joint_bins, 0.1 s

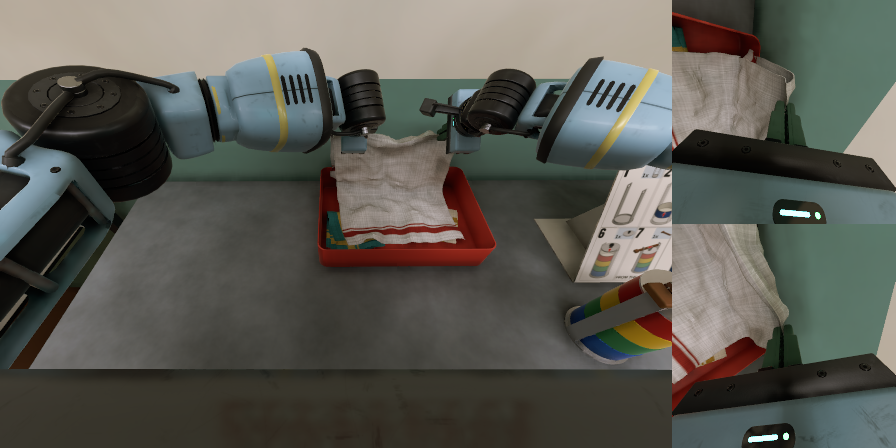R joints 116 41 -103 88 -124 53 -28, 695 -248 216, 70 1 -71, 71 1 70, 3. L joints 116 0 -104 65 -124 65 -12, 689 -32 221, 71 1 -70, 70 0 71, 2. Torso joints 454. Base. Head 0 52. Camera 160 0 562, 62 0 -79, 0 -100 0

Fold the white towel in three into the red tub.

127 130 128 130 128 127 128 13 127 128 127 132 127 131 133 0 128 128 128 128 128 128
